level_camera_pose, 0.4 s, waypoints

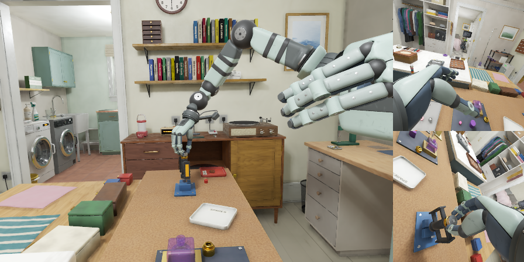R -50 194 833, -1 100 -1, -68 -1 -74, 21, tips 12 19 105, 20 52 106, 5 52 106, -8 34 55. L 133 8 255, -42 48 77, 89 4 46, 81, tips 13 10 103, 18 -89 104, 3 -89 105, -11 -90 102. Base. Camera 338, 0 14 99, 100 2 0
R487549458499600499432499426021t500500500i500500500m500500500r500500500 L533502314458548577589504546081t500500500i500500500m500500500r500500500 B500500500

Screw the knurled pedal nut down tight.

R487549458499600499400499501003t501512498i499493498m500495498r500500498
